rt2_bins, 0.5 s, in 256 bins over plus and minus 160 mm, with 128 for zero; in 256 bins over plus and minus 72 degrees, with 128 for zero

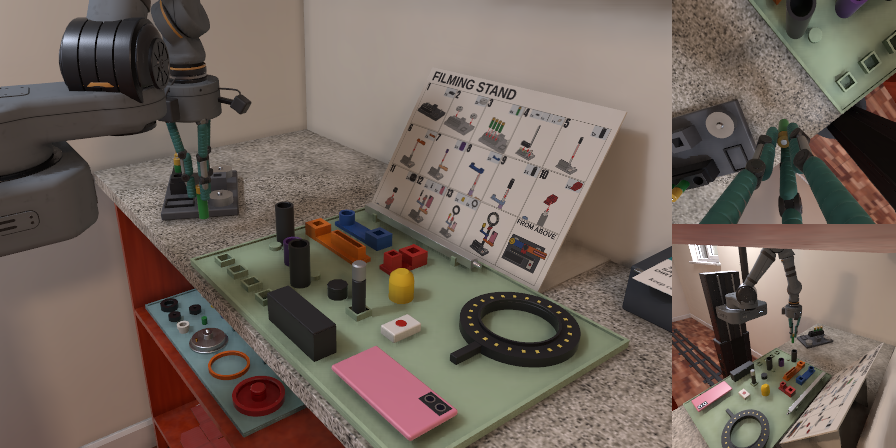R 383 168 972, 1 0 -100, 1 -100 0, 17. Camera -2 -810 1386, 52 74 -43, 82 -57 -1

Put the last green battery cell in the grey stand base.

0 138 198 151 128 128 106 231
